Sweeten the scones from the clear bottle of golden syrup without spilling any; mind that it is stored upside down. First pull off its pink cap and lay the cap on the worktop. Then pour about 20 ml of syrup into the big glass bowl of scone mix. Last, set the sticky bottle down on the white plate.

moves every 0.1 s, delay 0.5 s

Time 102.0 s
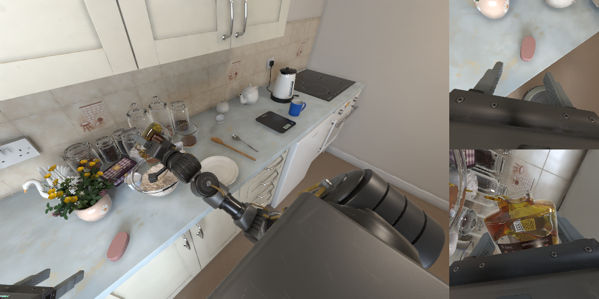C542 R426603378421500561467416457087e530641312 L404625280503577564600500496072e353555198

R500500500495500503500
R500500499496500503500
R500499500496500504500
R501499500495500504500
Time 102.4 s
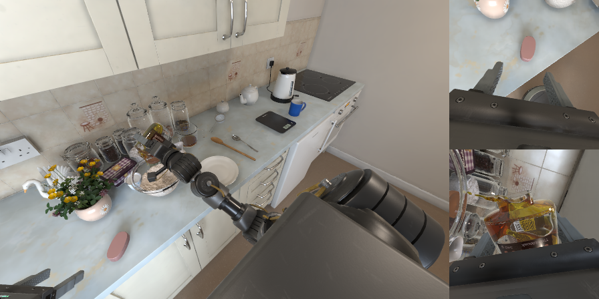C542 R426603378421500561472411463087e529641311 L404625280503577564600500496072e353555198

R501499500495500503500
R500500500496500503500
R500500500496500504500
R500500499495500504500
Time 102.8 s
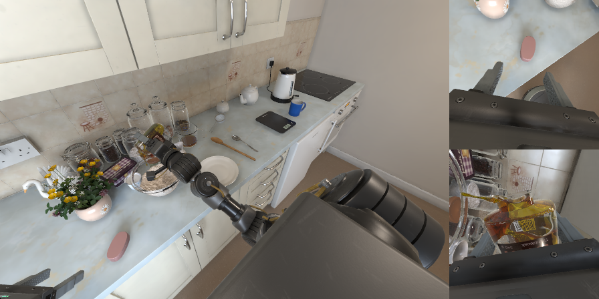C542 R426604378421500561476408469087e529641310 L404625280503577564600500496072e353555198

R500499499495500503500
R500499500496500503500
R500499500496500504500
R501500500495500504500
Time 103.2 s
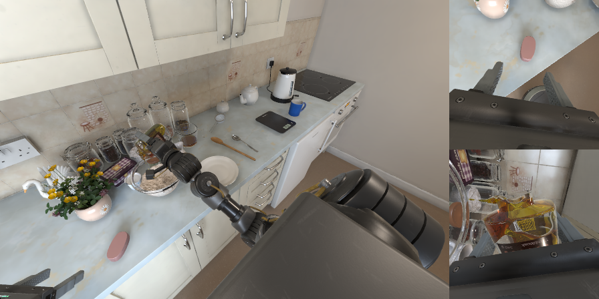C542 R426603378421500561481405475087e528642309 L404625280503577564600500496072e353555198

R501500500495500503500
R501500500496500503500
R500499500496500504500
R500500499495500504500
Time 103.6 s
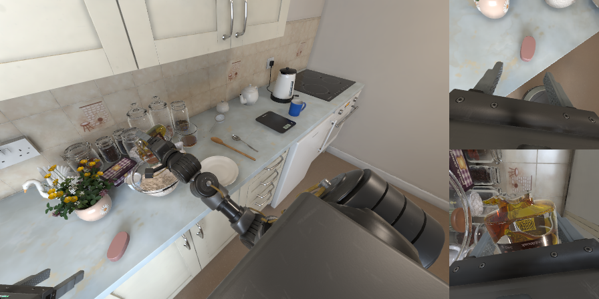C542 R426603378421500561486403482087e527642308 L404625280503577564600500496072e353555198

R500499499495500503500
R500499499496500503500
R500499500496500503500
hold
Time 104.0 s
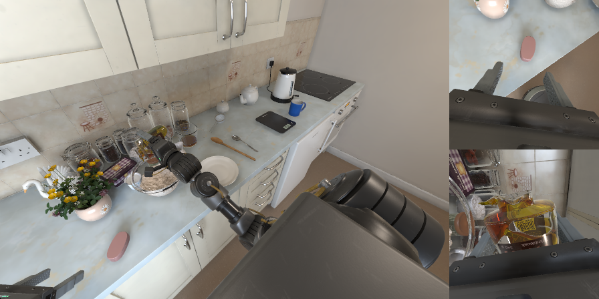C542 R426603378421500561491401488087e526642307 L404625280503577564600500496072e353555198

R500500500499500501500
hold
hold
R501499500
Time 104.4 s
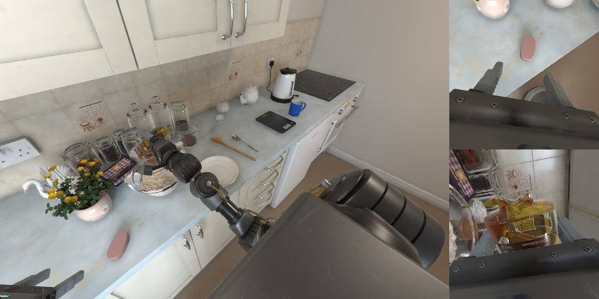C542 R426603378421500561496400495087e525642306 L404625280503577564600500496072e353555198

hold
R501499500510500492500e506499508
R500500500527500479500
R500500500541500469500
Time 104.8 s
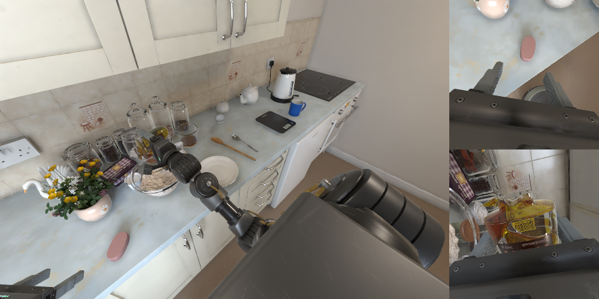C542 R426604378421500561498400497087e525642306 L404625280503577564600500496072e353555198

R500500500545500466500
R500499500546500465500
R500499500546500465500e515490526
R500500499546500464500
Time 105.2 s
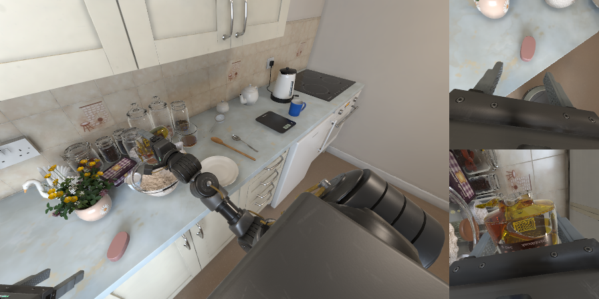C542 R426603378421500561494400492087e526642307 L404625280503577564600500496072e353555198

R500500500546500464500
R500499500546500465500
R501499500547500465500
R500499499546500465500
